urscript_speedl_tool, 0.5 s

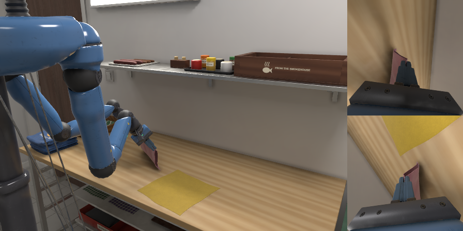R -116 589 1325, 53 81 26, -73 59 -35, 2. L -220 591 1542, 54 80 25, 73 -59 33, 2. Base. Camera 724, -1 30 95, 100 2 0

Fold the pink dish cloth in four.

speedl(in_tool([0.000, 0.104, -0.024, 0.13, 0.01, 0.01]), a=5) # right
rq_move(251) # right
speedl(in_tool([-0.002, -0.104, -0.023, -0.14, 0.00, 0.00]), a=5) # left
rq_move(253) # left
set_base([0.000, 0.000, 0.000])
